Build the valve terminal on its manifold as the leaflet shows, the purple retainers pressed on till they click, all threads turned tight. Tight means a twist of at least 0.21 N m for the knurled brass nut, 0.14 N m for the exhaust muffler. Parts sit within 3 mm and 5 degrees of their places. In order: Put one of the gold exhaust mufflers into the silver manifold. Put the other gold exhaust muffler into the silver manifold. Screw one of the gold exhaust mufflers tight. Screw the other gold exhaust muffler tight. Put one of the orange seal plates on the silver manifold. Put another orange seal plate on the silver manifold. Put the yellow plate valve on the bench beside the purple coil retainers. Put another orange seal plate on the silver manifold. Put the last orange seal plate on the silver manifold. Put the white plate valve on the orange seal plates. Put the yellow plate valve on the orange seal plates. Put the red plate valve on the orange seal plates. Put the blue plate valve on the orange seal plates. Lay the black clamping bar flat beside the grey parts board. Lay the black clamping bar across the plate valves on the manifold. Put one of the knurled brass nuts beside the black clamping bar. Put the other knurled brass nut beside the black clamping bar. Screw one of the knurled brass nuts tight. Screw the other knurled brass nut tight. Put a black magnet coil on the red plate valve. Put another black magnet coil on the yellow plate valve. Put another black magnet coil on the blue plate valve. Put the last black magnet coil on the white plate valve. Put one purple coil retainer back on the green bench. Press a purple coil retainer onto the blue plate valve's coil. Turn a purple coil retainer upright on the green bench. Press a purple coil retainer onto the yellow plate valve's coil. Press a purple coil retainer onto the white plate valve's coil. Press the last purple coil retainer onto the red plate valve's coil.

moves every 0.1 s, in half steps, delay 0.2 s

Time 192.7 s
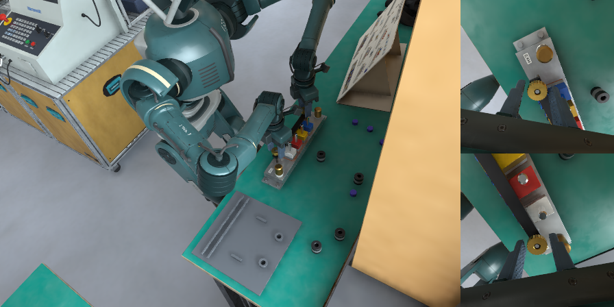C550 R497720430500600500565500424038e465649365 L526719472500600500542500409038e552630534

L500500500499376498500
R502500499500526500500 L500500500499374498500
R502500499500574500500 L500500500500374500500
R502500499500610500490 L502500499498376501500e500508504
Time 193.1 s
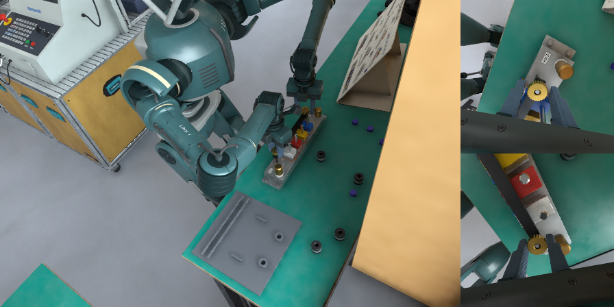C550 R497720430500600500565500424029e465649364 L526719472500600500597500475038e552631535

R502500499500624500500 L500502500500376500500
R500500500500626500500 L500500500499376498500
R500500500500626500500 L500500500499374498500e501510506
R500500500500624500500 L500500500498374501500
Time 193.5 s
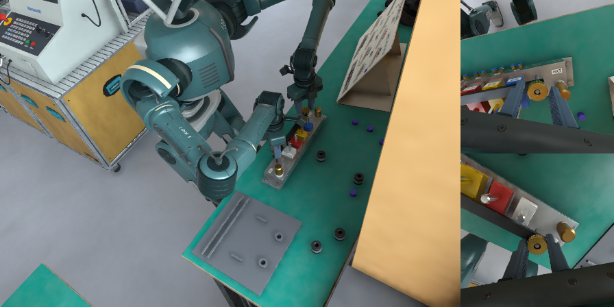C550 R497720430500600500504500400029e464652364 L526719472500600500580500560038e552634536

R500500500500624500500e496514500 L500500500500376500500e500508504
R502500499500624500500 L501502502500376500500
R502500499500626500500 L500502500500376500500e500508500
R502500499499626498500 L500502500500400500482
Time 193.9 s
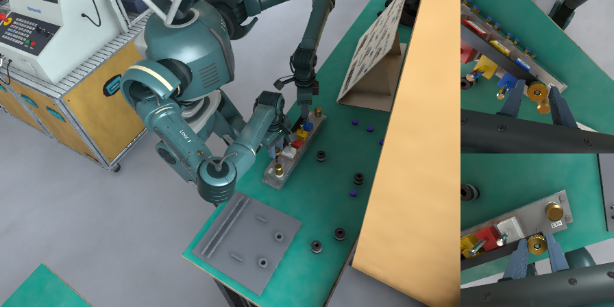C550 R497720430500600500425500434029e463656364 L526719472500600500503500600038e552636537

R502500499499626498500 L499498498500448500500
R502500499500626500500 L500500500
R502500499499624498500
R502500499499624498500 L500500500500528500500
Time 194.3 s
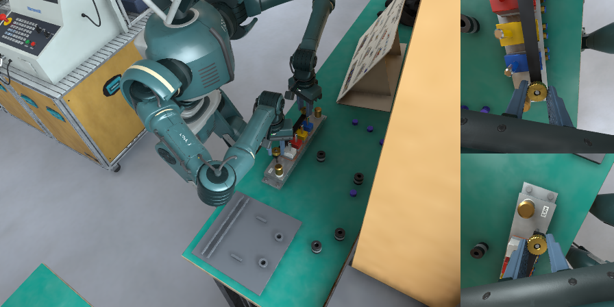C550 R497720430499600500402499518029e462660365 L526720472500600500441500580029e552638537

R502500499499626498500 L500500500500574500500
R502500499499626498500 L500500500500610500500e499490494
R502500499499624498500 L500500500500624500500
R502500499499624498500 L500500500500626500500e499486494
